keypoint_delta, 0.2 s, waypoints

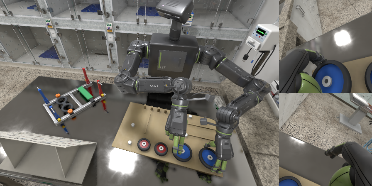R 171 543 297, 13 99 -5, -31 -1 -95, 96, tips 15 -12 123, 23 103 125, 6 106 125, -10 40 66, -21 39 60. L 337 675 274, -14 99 4, -5 -5 100, 94, tips 14 8 124, 24 -100 125, 6 -100 125, -10 -42 56, -22 -41 51. Base. Camera 725, 1 69 73, 100 -1 0

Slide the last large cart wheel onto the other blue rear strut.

R560591508474502509472501509t500500500i500502499m500500500r500500500l500500500 L543488424379422511380463547t502474503i499513502m500510500r501501501l501500500 B500500500
